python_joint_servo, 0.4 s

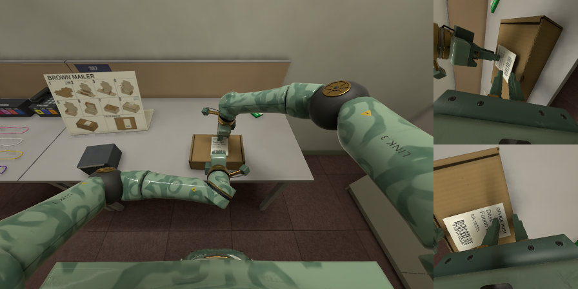R joints 96 3 -123 58 120 -55 -22, 602 -15 840, 18 17 -97, 98 -4 18, 28. L joints 56 13 -94 107 25 -115 40, 472 -8 862, 87 -1 -49, -49 1 -87, 14. Torso joints 315. Base. Head 0 52. Camera 149 0 1344, 62 0 -78, 0 -100 0
right.servo_j([1.682, 0.052, -2.142, 1.012, 2.090, -0.966, -0.379])
right.gripper.move(0.028)
left.servo_j([0.972, 0.229, -1.636, 1.871, 0.431, -2.012, 0.702])
left.gripper.move(0.014)
torso.move(0.315)
base.move(0.000, 0.000, 0.000)
head.move(-0.001, 0.901)

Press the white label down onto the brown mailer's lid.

right.servo_j([1.664, 0.047, -2.147, 1.000, 2.077, -0.951, -0.386])
left.servo_j([0.981, 0.402, -1.599, 2.095, 0.477, -2.075, 0.690])
